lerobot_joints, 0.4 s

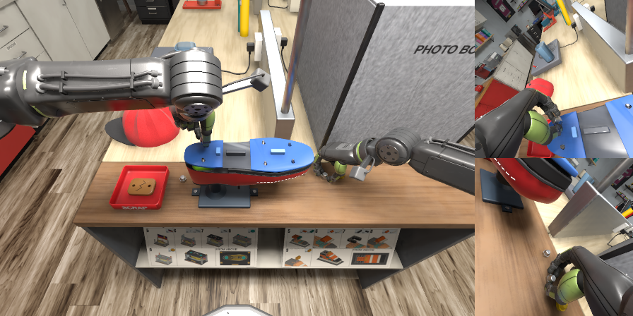R joints 67 62 -87 98 78 -38 -4, 498 -255 834, 0 -1 -100, 76 65 -1, 18, tips 15 30 124, 24 62 125, 6 62 125, -10 40 66, -21 39 60. L joints 96 27 -89 113 61 -101 103, 468 73 1018, -2 0 -100, -94 -34 2, 13, tips 15 -32 124, 23 -60 125, 6 -60 125, -10 -41 61, -22 -39 56. Torso joints 421. Base. Head 0 50. Camera 100 -1 1386, 64 0 -77, 0 -100 0
{"right_j1.pos": 66.8, "right_j2.pos": 62.1, "right_j3.pos": -87.0, "right_j4.pos": 98.5, "right_j5.pos": 78.5, "right_j6.pos": -37.7, "right_j7.pos": -3.7, "right_grip.pos": 18, "right_thumb_x.pos": 15.3, "right_thumb_y.pos": 29.5, "right_thumb_z.pos": 123.9, "right_index_x.pos": 23.9, "right_index_y.pos": 62.5, "right_index_z.pos": 125.1, "right_middle_x.pos": 6.3, "right_middle_y.pos": 62.0, "right_middle_z.pos": 125.2, "right_ring_x.pos": -9.7, "right_ring_y.pos": 40.0, "right_ring_z.pos": 66.0, "right_little_x.pos": -21.1, "right_little_y.pos": 38.8, "right_little_z.pos": 59.8, "left_j1.pos": 95.6, "left_j2.pos": 26.7, "left_j3.pos": -89.1, "left_j4.pos": 113.4, "left_j5.pos": 61.4, "left_j6.pos": -100.9, "left_j7.pos": 103.1, "left_grip.pos": 14, "left_thumb_x.pos": 14.6, "left_thumb_y.pos": -31.8, "left_thumb_z.pos": 124.2, "left_index_x.pos": 23.2, "left_index_y.pos": -60.2, "left_index_z.pos": 125.0, "left_middle_x.pos": 5.8, "left_middle_y.pos": -60.4, "left_middle_z.pos": 125.4, "left_ring_x.pos": -9.6, "left_ring_y.pos": -40.5, "left_ring_z.pos": 61.5, "left_little_x.pos": -21.5, "left_little_y.pos": -39.2, "left_little_z.pos": 56.1, "t1.pos": 421.3, "forward.pos": 0.0, "left.pos": 0.0, "turn_left.pos": 0.0, "pan.pos": 0.0, "tilt.pos": 50.0}

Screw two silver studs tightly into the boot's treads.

{"right_j1.pos": 66.8, "right_j2.pos": 62.0, "right_j3.pos": -87.0, "right_j4.pos": 98.0, "right_j5.pos": 79.8, "right_j6.pos": -37.9, "right_j7.pos": -5.7, "right_grip.pos": 15, "right_thumb_x.pos": 15.4, "right_thumb_y.pos": 28.1, "right_thumb_z.pos": 124.0, "right_index_x.pos": 24.0, "right_index_y.pos": 53.7, "right_index_z.pos": 125.6, "right_middle_x.pos": 6.3, "right_middle_y.pos": 61.7, "right_middle_z.pos": 125.3, "right_ring_x.pos": -9.8, "right_ring_y.pos": 40.0, "right_ring_z.pos": 65.8, "right_little_x.pos": -20.9, "right_little_y.pos": 38.7, "right_little_z.pos": 59.8, "left_j1.pos": 94.5, "left_j2.pos": 26.7, "left_j3.pos": -89.8, "left_j4.pos": 113.6, "left_j5.pos": 60.1, "left_j6.pos": -100.3, "left_j7.pos": 103.6, "left_grip.pos": 0, "left_thumb_x.pos": 14.3, "left_thumb_y.pos": -35.7, "left_thumb_z.pos": 123.3, "left_index_x.pos": 23.8, "left_index_y.pos": -59.4, "left_index_z.pos": 125.5, "left_middle_x.pos": 5.8, "left_middle_y.pos": -58.0, "left_middle_z.pos": 124.5, "left_ring_x.pos": -9.7, "left_ring_y.pos": -40.7, "left_ring_z.pos": 62.1, "left_little_x.pos": -21.3, "left_little_y.pos": -39.3, "left_little_z.pos": 56.1, "t1.pos": 421.3, "forward.pos": 0.1, "left.pos": 0.1, "turn_left.pos": 0.0, "pan.pos": 0.0, "tilt.pos": 50.0}
